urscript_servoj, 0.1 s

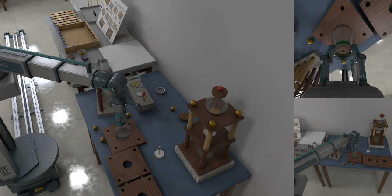R joints 47 90 135 154 0 -90 -2, 561 -547 130, -1 0 -100, -71 -71 0, 43. Torso joints 587. Camera 297 -1339 1011, 34 66 -67, 89 -46 -1
servoj([0.8179, 1.5716, 0.135, 0.154, -0.0046, -1.5740, -0.0314])
rq_move(140)
set_torso([0.587])

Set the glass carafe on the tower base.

servoj([0.8166, 1.5661, 0.135, 0.154, -0.0046, -1.5686, -0.0301])
rq_move(155)
